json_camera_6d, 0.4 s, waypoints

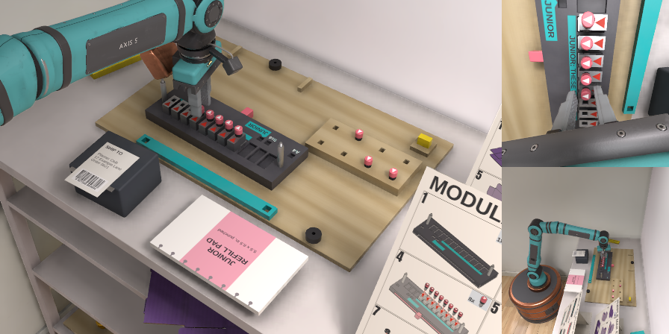R -97 -121 1416, 0 70 71, -41 65 -64, 27. Camera 1820, -1 -70 -71
{"arm": {"position": [-0.097, -0.121, 1.416], "rotation": [0.911, 0.290, -0.293, -0.413, 0.649, -0.640], "gripper": 0.027}}

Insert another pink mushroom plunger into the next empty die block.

{"arm": {"position": [-0.074, -0.137, 1.394], "rotation": [0.900, 0.307, -0.309, -0.436, 0.640, -0.633], "gripper": 0.030}}
